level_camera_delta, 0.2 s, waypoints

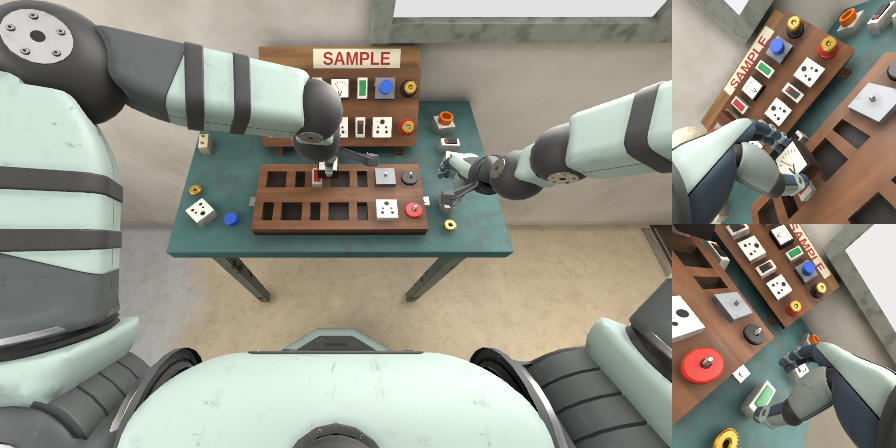R 237 509 342, 0 100 1, -8 -1 100, 60, tips 13 3 104, 20 75 105, 5 75 105, -8 34 56. L -14 485 392, 0 100 0, -1 0 -100, 38, tips 12 -13 105, 20 -64 105, 5 -64 105, -8 -35 47. Base. Head 0 63. Camera 572, 0 89 45, 100 0 0

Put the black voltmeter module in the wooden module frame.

R508507495499505500499t500500500i500500500m500500500r500500499 L524513497500504499486t502476494i499513498m500511497r500500501 B500501500 E499500
